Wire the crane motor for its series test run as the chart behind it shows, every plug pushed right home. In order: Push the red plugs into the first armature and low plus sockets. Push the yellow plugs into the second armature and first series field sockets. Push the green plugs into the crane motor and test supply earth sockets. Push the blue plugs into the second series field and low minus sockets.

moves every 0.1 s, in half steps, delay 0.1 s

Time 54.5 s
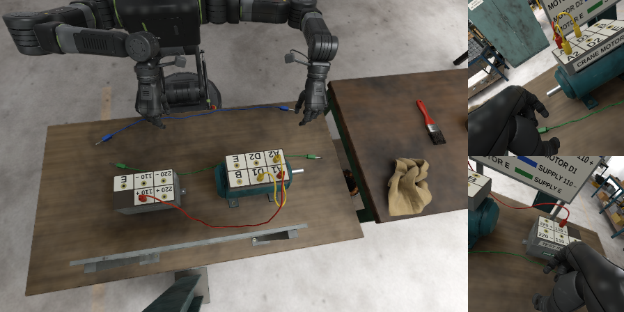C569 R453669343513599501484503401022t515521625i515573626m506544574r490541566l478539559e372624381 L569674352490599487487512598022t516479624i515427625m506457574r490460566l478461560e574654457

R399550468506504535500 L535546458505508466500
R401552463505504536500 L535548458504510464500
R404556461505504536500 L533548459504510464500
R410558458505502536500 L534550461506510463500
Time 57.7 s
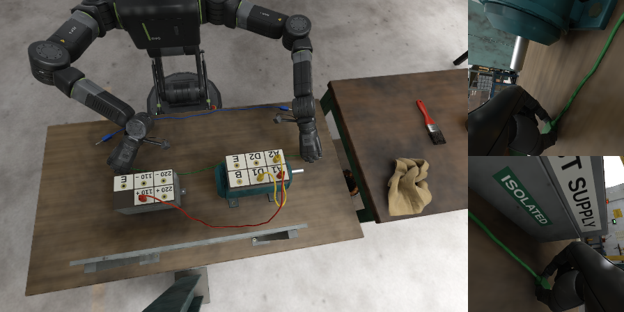C569 R410712317452587512476500403004t515533624i516559626m506544570r490541562l479540556e374643373 L590712332550587495510500600004t515468625i516442626m506457572r490460564l478461558e568659436

Lt501490497i502510496m500500497r500500497l501499498
R498488505499500498500m500500497r500500497l500500498 L496482504498498501500t501495498i501506498m500500497l501499498
R499470512495502494500 L487456509497496504500t501495499m500500497r500500497l500500498
R499452516488508486500t501511497i502489496m500500497r500501497l500501498 L479426513491490509500m500500497r500499497l500500498
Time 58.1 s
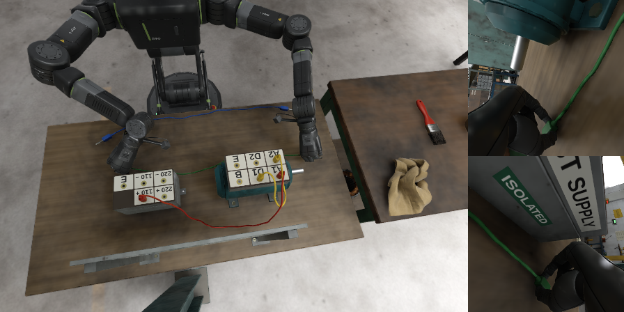C569 R410711317452587512476500403004t515533624i516559626m506544567r490540559l479540554e373643373 L590711333549587495509500600004t515468624i516442625m507457569r490460561l479460555e568659436

R497444517480512479500t501507498i501492498m500500497l500501498 L471406517484484517500
R496444515478516473500t501506498i501494498l500501499e462470517 L468396516478478522500t501493498i501505498m500499498l500499499e508474529
R497448513477516471500m500500499r500501500 L462394514475478526500
R498448510477516471500m500500501r500501501l500500501 L460396509476478528500
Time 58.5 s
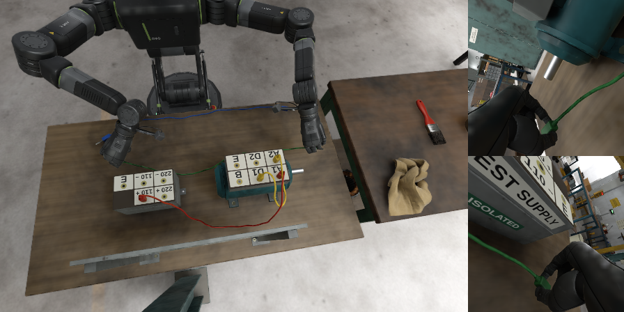C569 R410702320465594504468492406005t515532624i516559626m506544564r490541557l478541552e367638376 L584694335541591490498512599005t515469624i516442625m507456566r490459559l478459554e570656442

R501448506476516470500 L454394507475480530500
R502448504476516470500 L451394505476482532500
R503450501477516471500 L447394502476484532500
R504450498477516471500 L444394499477486534500e496474497
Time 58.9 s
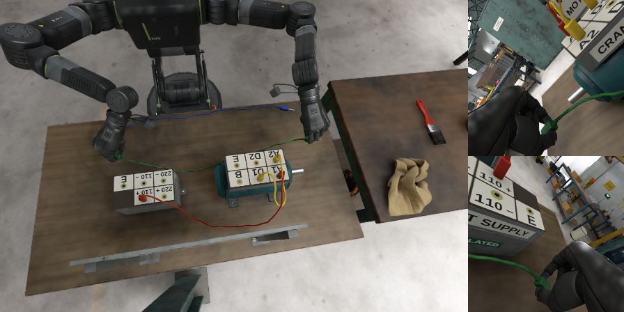C569 R411693320484598492456486411005t515532624i516559626m506544565r490542558l478541553e360634379 L575675335524595479482526595005t515468624i516441625m507455566r490459559l478459553e571652445

R504450494477516471500 L437396496477488534500e492470493
R504452491477516471500 L433398491478490536500
R505454488475516472500 L428402487480490537500
R506456486475516472500 L426406481481492539500
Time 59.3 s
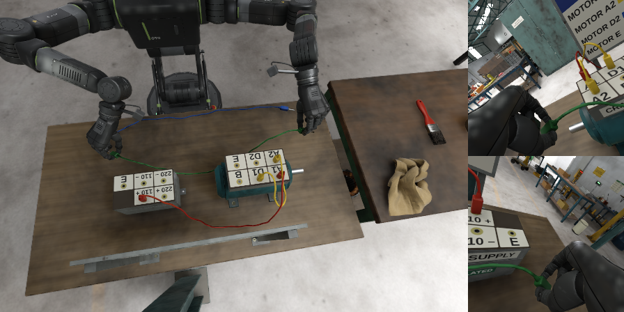C569 R413684318501598478444482419005t515532624i516559626m506544565r490542558l478541553e355632382 L563656333505594465467534588005t515468624i516441625m507455566r490459559l478459553e569647445

R506460481477516471500 L421410477481494539500
R509460478476516470500 L417416473482496540500
R510462475476516470500 L413422470485498541500e473472460
R510466475474516471500 L410432464488498542500e469472457
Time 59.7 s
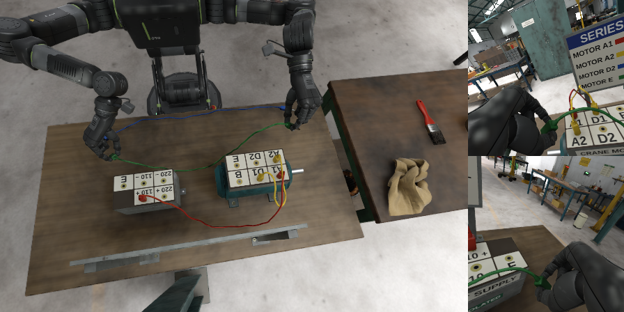C569 R416676313516591462433482428005t515532624i516559626m506544565r490542558l478541553e353632382 L548640328483587454455534583005t515468624i516441625m507455566r490459559l478459553e566643439

R509468473475516472500 L406442460489498541500e466474454
R510472470475516472500 L403460455490500543500
R512474467477516471500 L402478448492502542500
R513478464476516470500 L409508447495502543500i501507499r500499500
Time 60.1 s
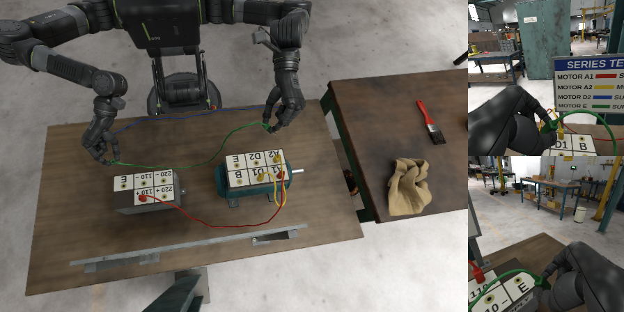C569 R419670307527580447423485438005t515532624i516559626m506544565r490542558l478541553e353634382 L530630319461576448446527580005t515468624i516441625m507455566r490459559l478459553e560638430

R513482464476516470500 L420540448497502544500t501495499
R512488462474516471500 L440570456500502545500t501494499i501507498e492540471
R514492462475516472500 L466590468502502544500
R515500463476514474500 L486594480502502539500i500506498
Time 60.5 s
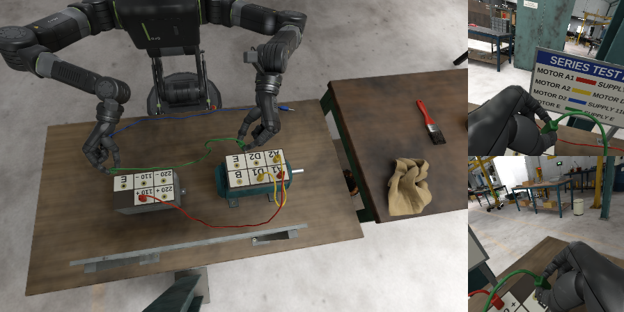C569 R422667299535565432414493449005t515532624i516559626m506544565r490542558l478541553e356637380 L515638309441561448442512580005t515469624i516442626m507456566r490458559l478459553e556643422

R513514469479512477500 L500588491502502530500
R509520478484510481500 L505564497501502520500
L503532501
R499502498
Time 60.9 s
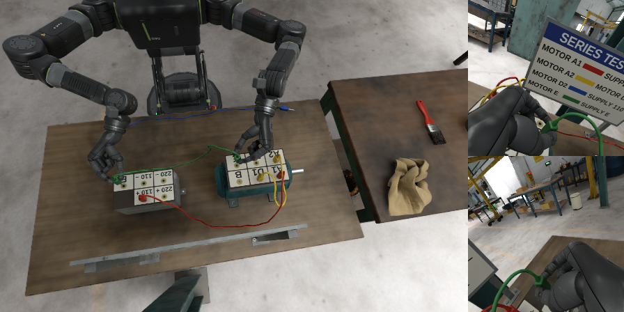C569 R424669293538551423410500456005t515532624i516559626m506544565r490542558l478541553e359642377 L515653307430550449442500581005t515468624i516441626m507456566r490458559l478459553e559653423

L497496504500500500500
hold
hold
hold
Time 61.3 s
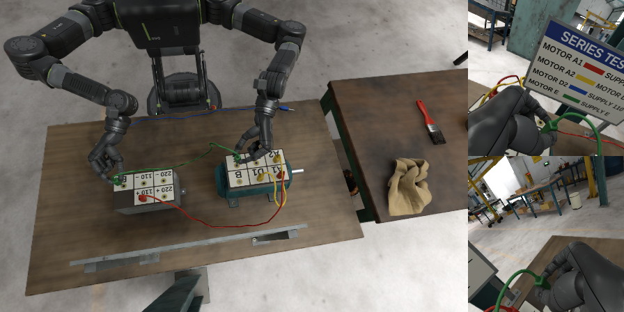C569 R424669293538550422410500456005t515532624i516559626m506544565r490542558l478541553e360642376 L515653307429550449442500581005t515468624i516441626m507456566r490458559l478459553e560654423

hold
hold
L499496503
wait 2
R495502503500500496500 L502506504499500507500
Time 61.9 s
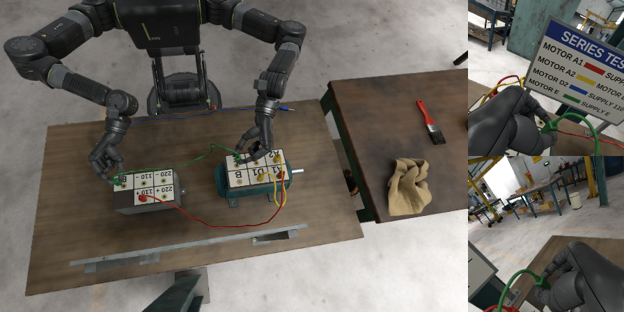C569 R424669293538550422410500456005t515532624i516559626m506544565r490542558l478541553e360642376 L515653307430550449442500581005t515468624i516441626m507456566r490458559l478459553e560654423

R491508504501500493500 L502514504496500515500
R491512504499500494500 L502518504
R495512503 L499514503
R498512501 L499510503
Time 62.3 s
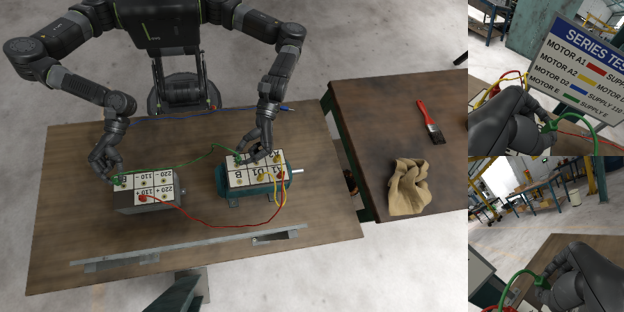C569 R424671293539549422410502456005t515532624i516559626m506544565r490542558l478541553e358643376 L516656307426544449442497581005t515468624i516441626m507456566r490458559l478459553e561656424

R498514501 L497512504
R499514503 L496514502
R499514503 L498514501
hold
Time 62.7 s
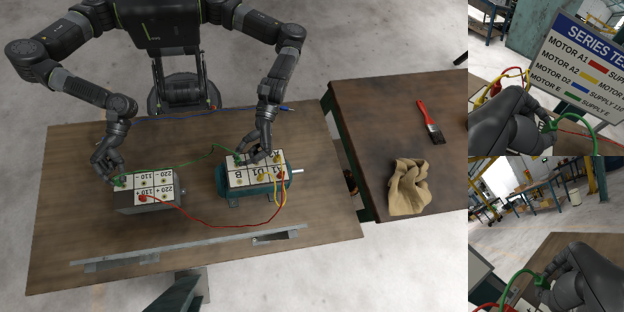C569 R424674293539549422410503456005t515532624i516559626m506544565r490542558l478541553e358645376 L515659307426544449442497581005t515468624i516441626m507456566r490458559l478459553e561657424

R498504501 L499504503
Lt501492498i501507498
Lt501491497i501508497m500500499r500500499l500500499
Rt502508498i501492498 Lt501490497i501510497m500500498r500499498l500500498
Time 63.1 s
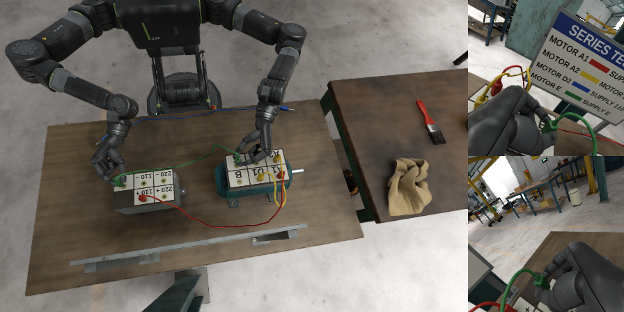C569 R424675293539549422410502456005t516532624i516559626m506544565r490542558l478541553e358645376 L516659307426544449442498581005t516468624i516442626m507456566r490458559l478459553e561658425

R498502501507500501500t502514496i502486496m500500501 L498502501504500494500t502482494i503517493m500500499r500500499l500500499
R500506500517500507500t503523492i504478491e512490496 L496506500512500483500t503472488i505527487e488478490
R500508500525500510500t503530487i506471486m500500499r499500499l501501499 L493508499519500475500t504467485i507531484m500500499r500500499
R502512499529500512500t503533485i506468483r499501499 L493512499522500469500l501499499
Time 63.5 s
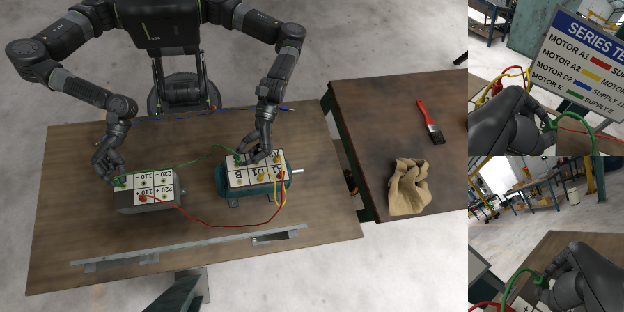C569 R424675293538554425410503457003t517533624i516558626m506544566r490542558l478541553e359645376 L516660307429550450442498581003t516467624i516443625m507455565r490458558l478459552e561657424

R501518497531500513500m500501498r500501498 L495516498524500468500i506531484
R503518496531500513500l500500499 L495522498525500465500m500500499r500499499l500499499
R502522499526500512500m500500499 L496522500520500472500
R500536500 L496536500
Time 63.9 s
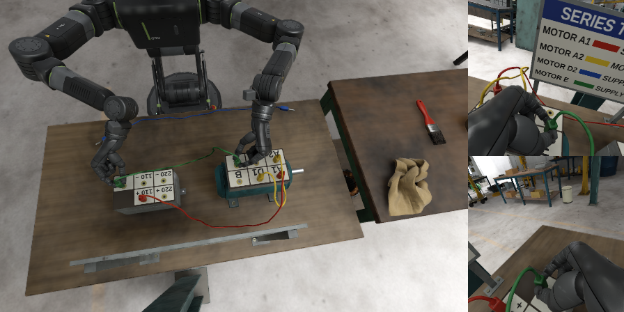C569 R424677293533569436410503457003t517534624i517558626m507545564r490543556l478542551e363642375 L515661307441569458441499581003t517467624i516442625m507455563r490457556l478458551e556651419

R500542500 L500544500508498494500
R500540500
L499538498
R500520500
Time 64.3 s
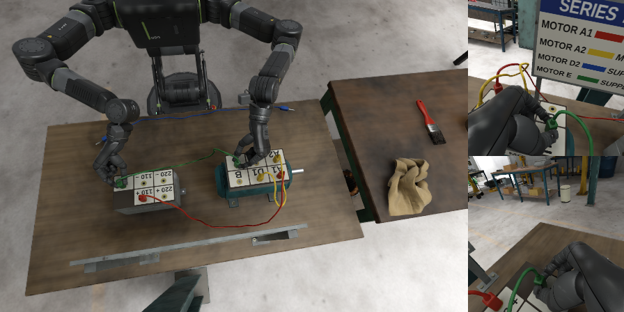C569 R423680293531572438410503457003t519533624i517557625m507545563r490543556l478541551e365643375 L515665307443572459441499581003t519467624i516443625m507455563r490457556l478458551e555650418

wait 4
R500518500 L498518501
R500506500 L498506501
R500492500 L497494499
R500490500 L498492501
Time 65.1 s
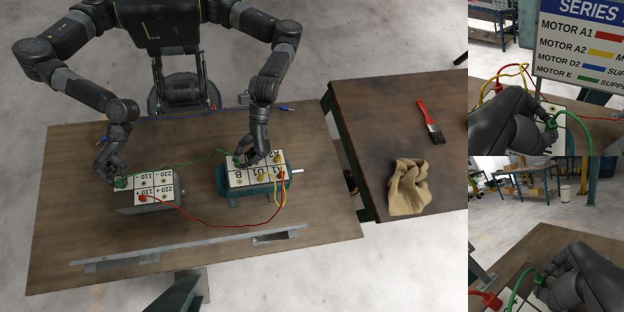C569 R423680293531572438410503457003t519533624i517557625m507545563r490543556l478541551e365643375 L515664307444572459441499580003t518467624i516443625m507455563r490457556l478458551e555650418

R500492500
L497494504
hold
Lt503470487i506528486
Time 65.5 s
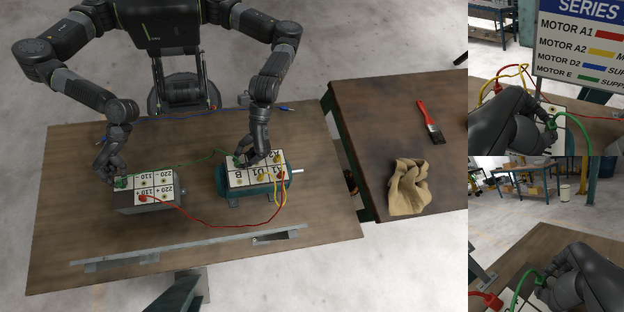C569 R424679293531573439410503457003t517533624i516557625m507545563r490543556l478541551e365642375 L515664307444573461441498580003t517467624i516443625m507455563r490457556l478458551e555650418

Lt502478492i504521491m500499499r499500499l500500499
Rt502525490i504475489 Lt501485495i502515494r500500499
R499498503t501509498i501491497 L499498503t500495499i501505499m500500499r500500499l501500500
R499500503t500499500i500501500 Lt500500499i500499500m500501501r500500501l500500501
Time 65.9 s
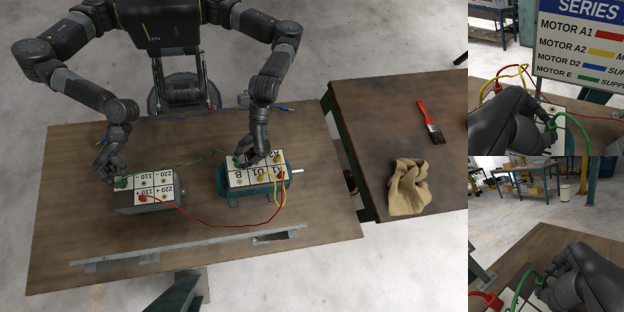C569 R424679293531573439410503457003t516533624i516558625m507545563r490543556l478541551e365642375 L515664307444573461441498580004t516468624i516443625m507455562r490457555l478458550e555649418

R498502501t501499500 L499502503t500501500m500501501r500500501
R498504501t501498500i500501500 L499504503t501501499i500499499
R497504504t501498500i500501500 Lt501502500i500499500
R495498507t500495499i499506499m500500502r500499501l500499501 L501498506t500505500i499494500m500500502r500501501l501501501
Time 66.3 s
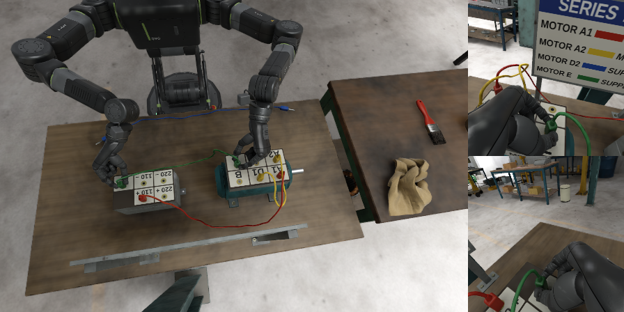C569 R424679293531573439410503457007t516531624i516560626m507545563r490543556l478541551e365642375 L515664307444573461441498580007t517470624i516440626m507456563r490457556l477458551e555649418

R487482522t499490500i499513499m500499505r500498504l500499504 L505484515t499510500i499487499m500502504r500502504l501502504
R479464538501498502500t499492500m500499504l500499503 L512470528501502497500t498508500i499488499m500501507l501501503e510486515
R475462548503488510500t499495500m500499507r500499507l501499506e462472522 L519464546501504493500i500492500m500500504r500503504l501502505e519480529
R473472549504478521500i500502500m500500506 L527470563503508487500i500498501m500500506r500501505l501501504
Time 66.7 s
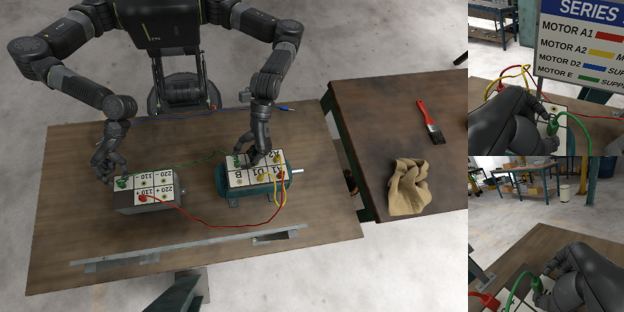C569 R422677296531573439410503457020t516523624i515570625m507544567r490541559l478540554e362641376 L516662309444573461441498581019t516478624i515430625m507457567r490459559l478460554e556649420

R473484545507470528500m500500506r500499504l501499504 L533480571504510480500m499500505
R474494542508468529500r500500502l500500502 L537490573505514475500r500499503
R475496539508468529500r500500502 L538494575506516472500r500500502l500500502
R476500541505468529500l500500501 L536498576508516471500r500500502
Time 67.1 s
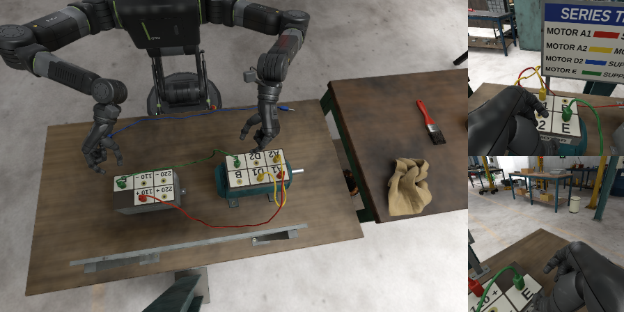C569 R417673305529579447419491442022t516521624i515573625m507543574r490540565l479539559e353636381 L523658321451580466446502584022t515479624i515427626m506457573r490460564l479461558e562646428

R477500543505466529500 L537502578507516470500
R476504541505468529500 L536506576505516470500
R473508540508468529500 L538510575506516472500
R476512541508468529500 L538512575506516472500e523504554
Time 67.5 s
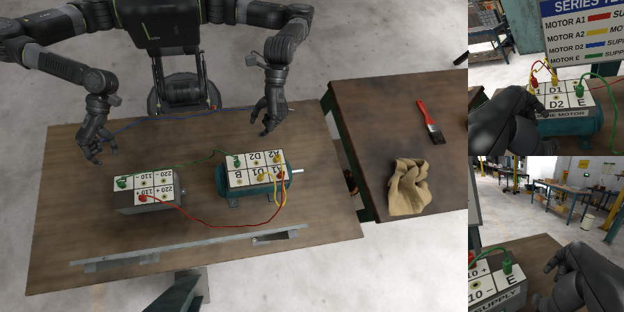C569 R412674313524586455436479426022t516521624i515573625m507543574r490541566l479539560e345635385 L530659336464589474456508589022t515479624i515427626m506457574r490460566l479461560e567647438

R476512541508468529500 L538514575506516472500
R478514540505468529500 L536516576507516470500
R477518539505468529500 L537522573508516471500
R479518538505468529500 L536524571508516471500
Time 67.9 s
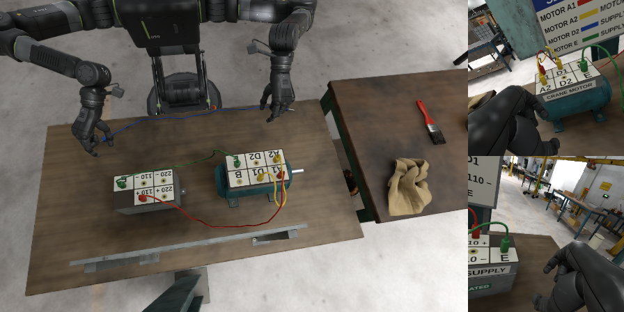C569 R407676320515592463457472414022t516521624i515573625m507543574r490541566l479539560e338634390 L538662350478596481467511594022t515479624i515427626m506457574r490460566l479461560e571649450

R477518539508468529500 L537524573506516472500
R480518539508468529500 L537526573506516472500
R479520538507468528500 L536528571506516472500
R478524536505468529500 L537532569506516472500
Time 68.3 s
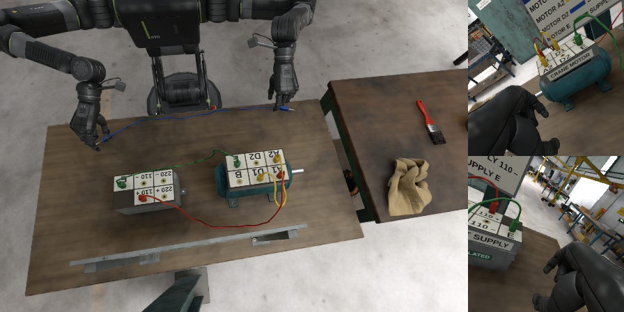C569 R403680327504595469482470406022t516521624i515573625m507543574r490541566l479539560e332635395 L545667364495599486479512597022t515479624i515427626m506457574r490460566l479461560e574653461

R478526536505468529500 L536536567505516470500
R480528535506468530500 L538538566505514470500
R482526536508468529500 L537542564508514471500e501536560
R481528534507468528500e481508521 L535546561506514472500
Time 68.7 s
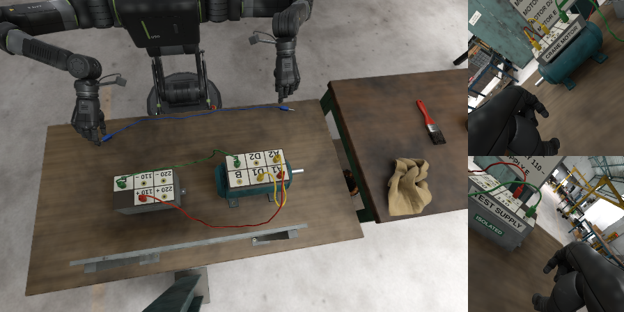C569 R399685334492595471508472404022t516521624i515573625m507543574r490541566l479539560e326637399 L553674377512599490491511599022t515479624i515427626m506457574r490460566l479461560e575658473

R481532534507468528500 L535554556506516472500
R480530532505468529500 L535556552505516470500e491530567
R483534533506468530500 L533564544508516471500e492528555
R483536529508468529500 L530570532506516472500e492524547
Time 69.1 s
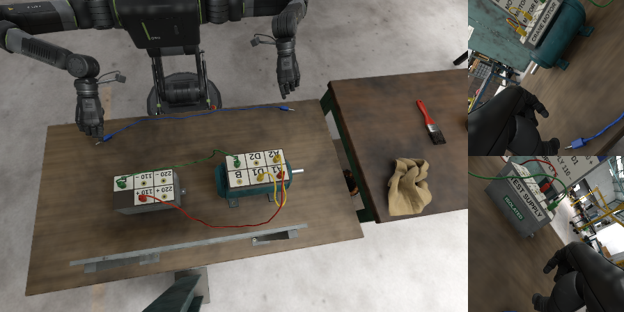C569 R395691340480594472532480408022t516521624i515573625m507543574r490541566l479539560e322639403 L560684388529595492503508600022t515479624i515427626m506457574r490460566l479461560e574664485

R487538527507468528500 L521574512506516472500e495512530
R488540524507470528500 L514572497505514475500e499502512
R489546523506470526500 L505566484504510480500e504496491
R492544515505474524500e496526493 L501550479501506488500
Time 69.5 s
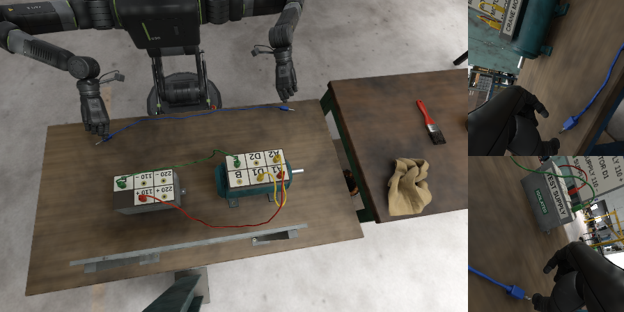C569 R392698345468590471553491416022t516521624i515573625m507543574r490541566l479539560e320641405 L566697391545589493513501599022t515479624i515427626m506457574r490460566l479461560e572667492

R494530510503484514500e496524496 L498528483500504496500
R498514505
hold
R499498503
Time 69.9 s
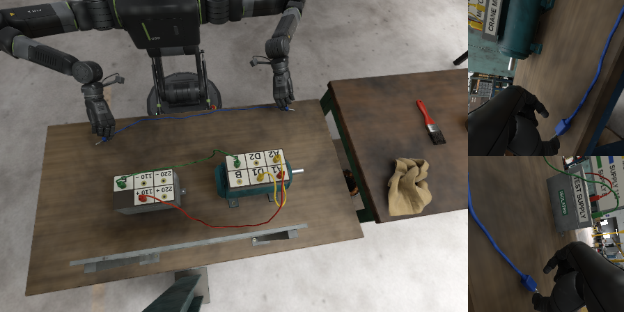C569 R391705347462587468564500423022t516521624i515573625m507543574r490541566l479539560e320644404 L566704388549587492517500599022t515479624i515427626m506457574r490460566l479461560e573667489

hold
hold
R497516499t500502500i500499500 L498516501t500498501i500504500
R497534499501500502500t500504500i500497500 L500534500499500498500t500496501i500506500
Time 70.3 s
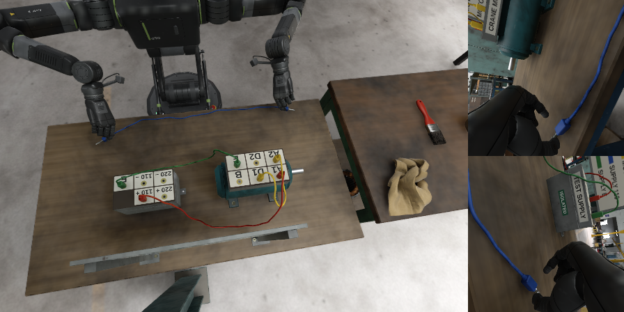C569 R391705347462587468564500423022t516521624i515573625m507543574r490541566l479539560e320644404 L566704388549587492517500599022t515479624i515427626m506457574r490460566l479461560e573667489

R498542501 L499542503t500496500i500506499
R498532501t500503500i500497500 L501532502t500494500i500507500
R499516503t499503500i499497500 L499516503t500494500i500506500
R499506503t499503500
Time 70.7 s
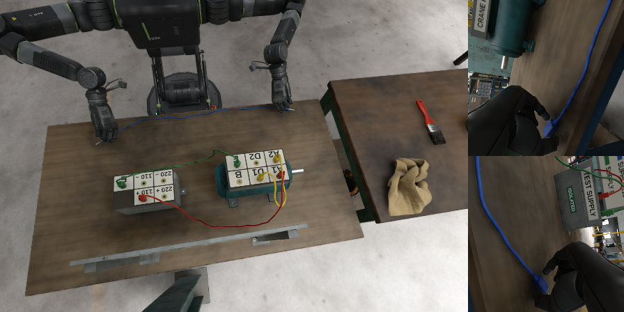C569 R390712346461587469564501423016t516525624i515570625m507543574r490541566l479539560e320646402 L566712388550586492517500599014t515474625i515434626m506457574r490460566l479461560e573667490

Ri500497500 L498498501t500495500i501506500
Rt500503500i500496500 Lt500495500i501506500
Rt500503500 Lt500494500i501506500
Rt500503500i500496500 Lt500499499
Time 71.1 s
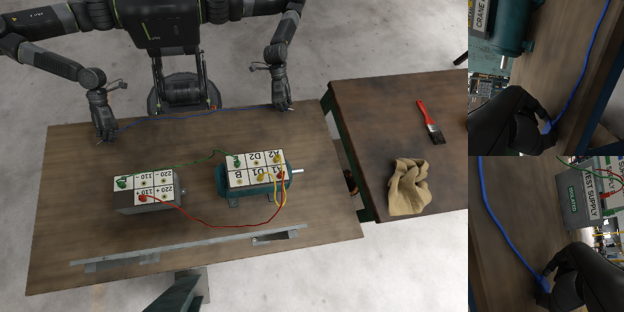C569 R390712347461587469563500423012t515528624i515566625m507543574r490541566l479539560e320647402 L566712388550586491517500599006t515469625i516440626m506457574r490460566l479461560e573666490

Rt500503500i500496500 Lt500494498i500507498r500500499l500500499
Rt500503500i500496500 Lt501489496i502511495m501500497r500500497l500500497
Rt500503500i501495500 Lt501487496i502512495l501500497
Rt500503500i501495500 Lt500492498i501507498m500500497r500500497
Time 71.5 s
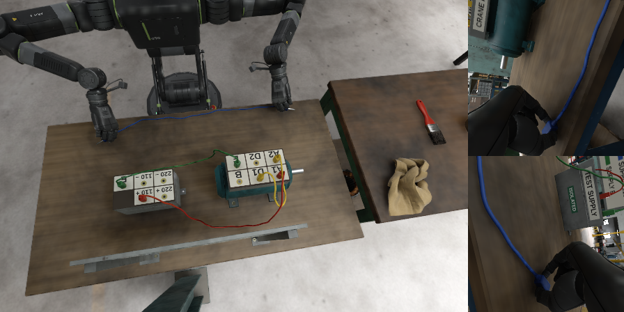C569 R390712347461587468564500423007t515532624i515563625m507543574r490541566l479539560e321647402 L566712388550586491517500599004t515468624i516442626m506457573r490460564l478461558e573666490

Rt500503500i501495500 Lt500494499i500506499m500500497r500500497l501499498
Rt500501500i500497499 Lm500500497l500500498
Rt501506498i501492497m500500498r500500498l500500499 Li501506498m500500497r500500497l500500498
R500488496501502497500t501511497i502488496m500500497r500500497l501500497 L497486499498496501500m500500497r500499498l500500498
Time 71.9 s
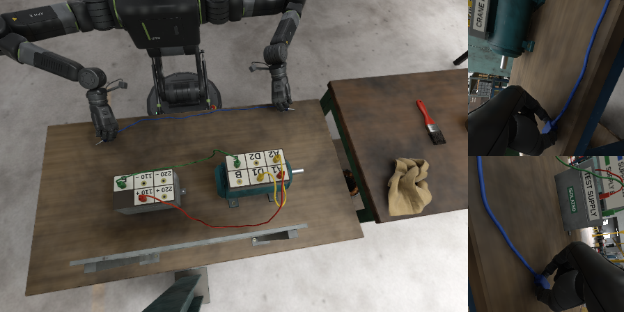C569 R391712347461587468564500423005t515533624i515561626m507543574r490541566l479539560e321647402 L566712388550586491517500599004t515468625i516441626m507457569r490460561l479460555e573666490

R506464486499506494500t501508497i501492497 L496464496496492504500
R510440475497512486500t501505499i501496499m500500497r500500497 L492444488490488512500
R514428470495520476500m500500497r500500497l500500498 L491434482484482517500
R513428469494524470500t500505499m500500497l500500498 L489434474479478522500
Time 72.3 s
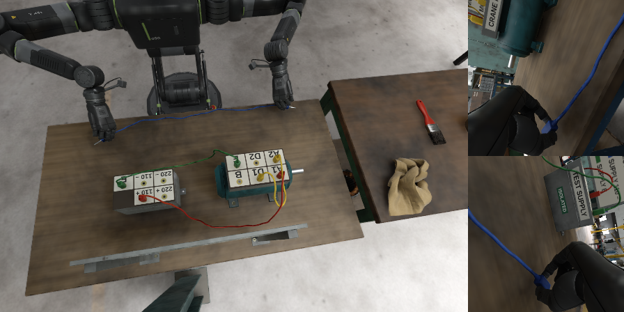C569 R392705343465589470559496420004t515533624i516560625m507544571r490540563l479539557e321645402 L565706386546588491511505599005t515468625i516441626m506456567r491459559l479460554e573666489

R515428468493526468500m500500497r500500497l500500498e507478501 L485438470479476524500
R516430465494528470500 L483440466479476524500
R517428467494528470500 L482442464479474522500
R519432466493528468500m500500498r499501499l500501499 L481446462479474522500
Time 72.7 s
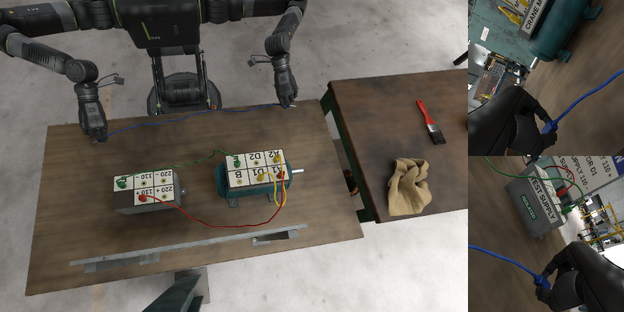C569 R396692337478593471543483411004t515533624i516560625m507544567r491540560l479539554e322641402 L563694380534593484494519598005t515468625i516441626m506456567r491459559l479460554e574665485

R519430466493528468500 L479446459478474522500
R520432465493528468500 L479448459479476524500
R521432467492530471500 L478450460479476524500
R523434466492530471500 L478450460478476522500
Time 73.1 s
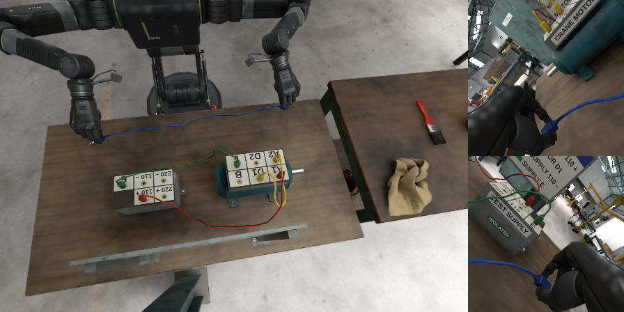C569 R400680330493595471521473406004t515533624i516560625m507544566r490541559l478540554e325638400 L559685372524594476474530592005t515468625i516441626m506456567r491459559l479460554e575662477

R525436465492530471500 L477452458478474522500
R525438465492528471500e533474481 L478452457478474522500e497476450
R527438464490528471500t502505499r500501500 L476454456479474524500e496472448
R529438463489530470500 L478454455478476522500
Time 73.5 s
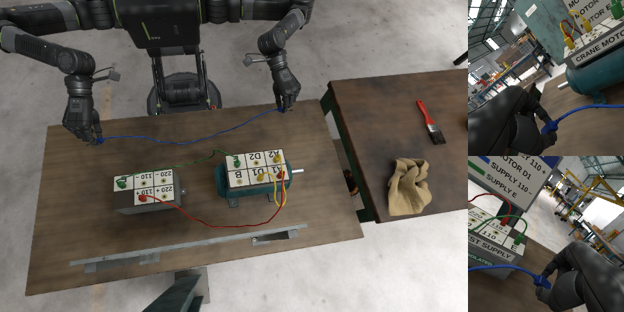C569 R406668323505594467497467406004t515533624i516560625m507544566r490541559l478540554e331635396 L555677363515593466455537581005t515468625i516442626m506456567r491459559l479460554e575659469

R531442464489530470500 L475458454479476522500t502493498m500499500r499499499l500499500
R532444461492530471500 L474458453478476522500
R534446461490530471500 L472460454479474524500
R534448461490530471500 L475458454479474524500
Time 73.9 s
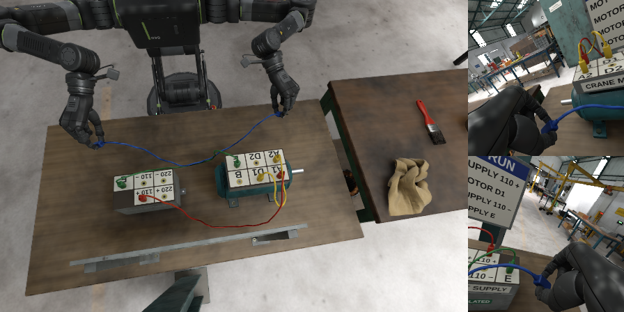C569 R413657316515590460472465411004t516533624i516560625m507544566r490542559l478540554e338630392 L550669354508589455437540567005t515468625i516441626m507456567r490458559l478459554e574654459

R537450463488530472500 L475460454479476524500
R541452461490528471500 L474460453478476522500
R543456461488530472500 L471462452478474522500e475474437
R545460457487530471500 L471464452478474522500
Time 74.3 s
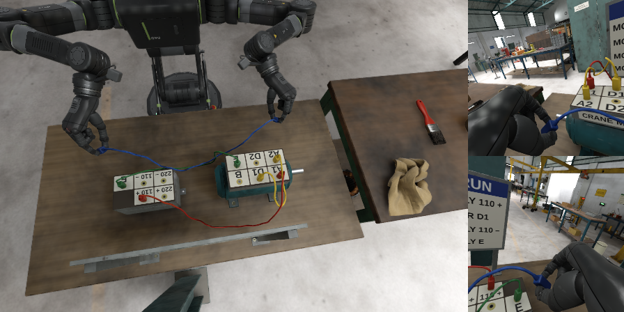C569 R421648308523584451449467420004t516533624i516560625m507544566r490542559l478540554e349627387 L546662344503582443422537550005t515468624i516441626m507456567r490458559l478459554e571651448

R547468456487530471500 L470466450478474522500
R552480456487528471500 L471466452479476524500
R554492457487530471500 L469468448479476524500
R554512460486530471500 L469470448479476524500
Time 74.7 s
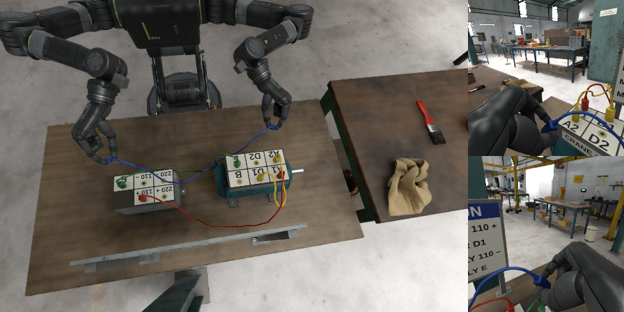C569 R430643299527575440429473434004t516533624i516560625m507544566r490542559l478540554e363626382 L541655334501574433410530531005t515468624i516441626m507456567r490458559l478459554e566647436

R546534466487530473500 L469474448479474522500
R537554475487528473500 L467474447478474522500e452486437
R525566487486528471500e547536478 L466478446478474522500
R514572497486528471500 L466482446478476522500
